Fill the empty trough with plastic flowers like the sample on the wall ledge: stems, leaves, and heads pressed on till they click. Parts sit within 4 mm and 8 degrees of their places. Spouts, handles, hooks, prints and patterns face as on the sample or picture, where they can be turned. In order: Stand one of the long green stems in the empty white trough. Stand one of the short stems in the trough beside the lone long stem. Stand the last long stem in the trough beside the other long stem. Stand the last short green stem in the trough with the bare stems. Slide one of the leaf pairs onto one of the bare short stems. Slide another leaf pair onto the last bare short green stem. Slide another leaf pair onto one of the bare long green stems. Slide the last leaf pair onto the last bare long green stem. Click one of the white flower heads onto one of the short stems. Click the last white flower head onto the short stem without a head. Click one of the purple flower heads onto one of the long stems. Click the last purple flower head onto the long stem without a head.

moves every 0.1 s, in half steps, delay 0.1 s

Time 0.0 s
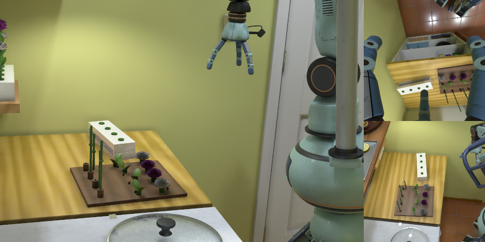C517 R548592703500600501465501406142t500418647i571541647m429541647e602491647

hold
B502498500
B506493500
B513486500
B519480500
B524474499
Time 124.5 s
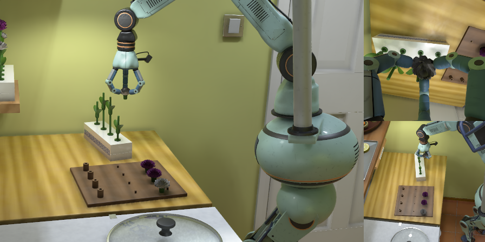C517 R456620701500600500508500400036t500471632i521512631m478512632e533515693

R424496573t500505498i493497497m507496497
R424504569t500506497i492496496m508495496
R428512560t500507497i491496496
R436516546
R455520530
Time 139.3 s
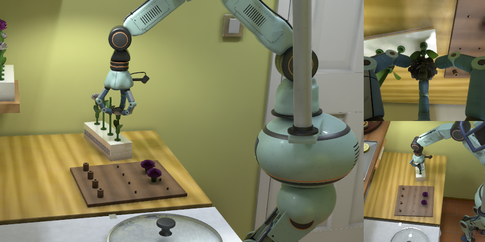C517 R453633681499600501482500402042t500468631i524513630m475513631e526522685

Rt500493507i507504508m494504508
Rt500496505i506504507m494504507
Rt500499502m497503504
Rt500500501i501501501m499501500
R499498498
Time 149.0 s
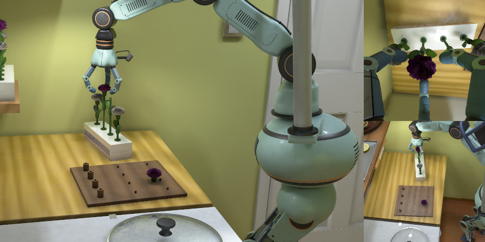C517 R438621708499600500491500400058t500462640i531518638m468518638e520530697

hold
Rt500500499
hold
Rt500499501
R502488499
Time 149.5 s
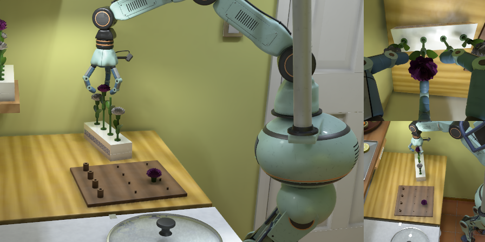C517 R438621708499600500491500400057t500463638i532518639m468518639e520530697

R503474498
R507458489
R512446477
R523452459
R533470444
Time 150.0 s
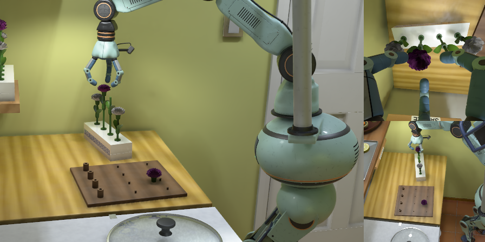C517 R440612706499600500490500400058t500463639i532518639m468518639e523526695

R542492428
R549510417
R552526413
R550536414
R550542414
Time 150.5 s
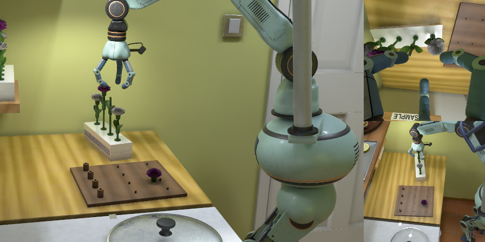C517 R452611686499600501491501400058t500463639i532518639m468518639e532515687

R548546415
R547550418
R547552420
R547554420
R547558420
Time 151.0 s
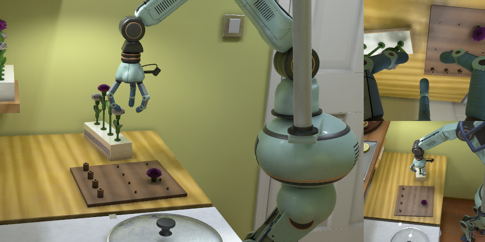C517 R465624662499600501491501400058t500463639i532518639m468518639e535513678

R546558423
R544558424
R546560423
R544562424
R540558429
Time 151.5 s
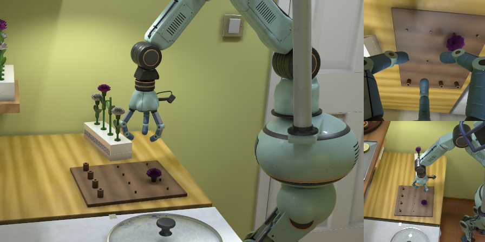C517 R477641641499600501491500400058t500463639i532518639m468518639e533517666

R536554438
R529542454
R519528469
R509514483
R504504495
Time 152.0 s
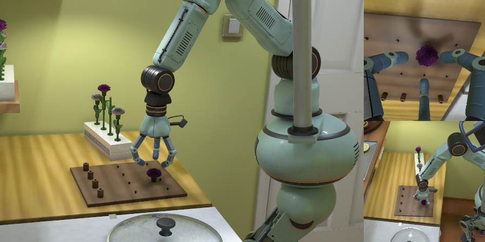C517 R486654625499600500491500400058t500463639i532518639m468518639e531523656

hold
hold
R498512501
R498526501
R498530501
